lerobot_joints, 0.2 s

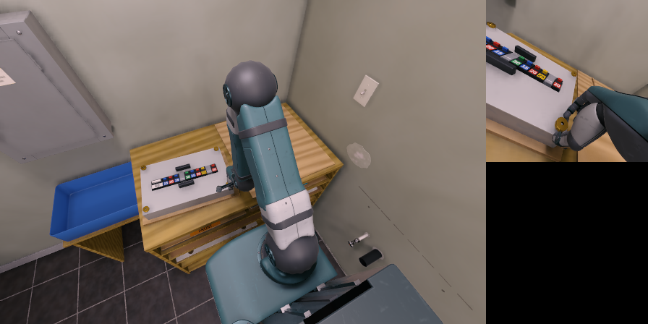R joints 1 38 145 -42 17, 437 16 96, 5 17 -98, 97 -25 0, 19, tips 15 23 125, 15 71 125, 6 43 74. Torso joints 748. Base. Head -24 54. Camera 7 143 870, 54 -24 -81, -41 -91 0
{"j1.pos": 1.3, "j2.pos": 38.3, "j3.pos": 145.5, "j4.pos": -42.2, "j5.pos": 16.9, "grip.pos": 20, "thumb_x.pos": 15.1, "thumb_y.pos": 22.9, "thumb_z.pos": 124.6, "index_x.pos": 15.2, "index_y.pos": 70.9, "index_z.pos": 125.2, "middle_x.pos": 6.2, "middle_y.pos": 43.1, "middle_z.pos": 73.6, "t1.pos": 747.6, "forward.pos": 0.0, "left.pos": 0.0, "turn_left.pos": 0.0, "pan.pos": -24.4, "tilt.pos": 53.9}

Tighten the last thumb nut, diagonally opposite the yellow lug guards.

{"j1.pos": 0.0, "j2.pos": 37.2, "j3.pos": 144.2, "j4.pos": -38.5, "j5.pos": 3.8, "grip.pos": 20, "thumb_x.pos": 15.0, "thumb_y.pos": 22.9, "thumb_z.pos": 124.7, "index_x.pos": 15.2, "index_y.pos": 70.6, "index_z.pos": 125.1, "middle_x.pos": 5.7, "middle_y.pos": 43.1, "middle_z.pos": 73.8, "t1.pos": 747.6, "forward.pos": 0.0, "left.pos": 0.0, "turn_left.pos": 0.0, "pan.pos": -24.3, "tilt.pos": 53.9}
